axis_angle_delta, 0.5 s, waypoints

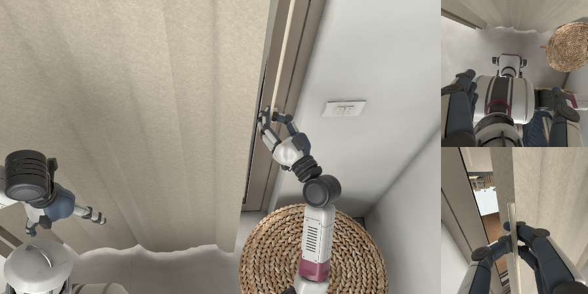R 571 -530 1363, 87 48 11, -48 88 0, 0, tips 0 -2 142, 23 -9 141, 0 8 148, -23 -4 142. L 314 -53 1350, 0 0 -100, 0 -100 0, 126, tips 0 76 145, 23 -74 147, 0 -74 147, -23 -74 147. Camera -32 -377 2272, 49 -3 -87, -5 -100 1

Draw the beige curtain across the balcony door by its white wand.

right position: 0.1 -12.8 0.1; rotation: 0.10 -0.15 -0.98 11.1; gripper: 0.0; thumb: 0.0 1.9 -1.3; index: 0.0 -0.1 0.0; middle: 0.0 -2.1 -1.0; ring: 0.0 -0.5 -0.2
left position: 0.0 -0.1 0.0; rotation: 0.99 -0.08 -0.11 0.1
